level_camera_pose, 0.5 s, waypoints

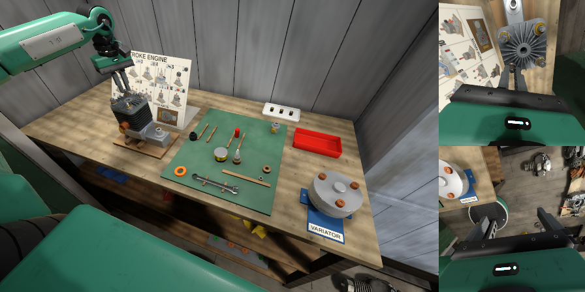R 521 294 82, 0 100 0, 93 0 -37, 110. L -350 326 602, 0 100 0, -69 0 -72, 12. Base. Head 22 46. Camera 547, 0 73 69, 100 0 0
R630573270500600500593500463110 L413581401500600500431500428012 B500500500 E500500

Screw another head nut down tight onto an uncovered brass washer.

R630574270500600500593500463110 L413581401500600500401500486000
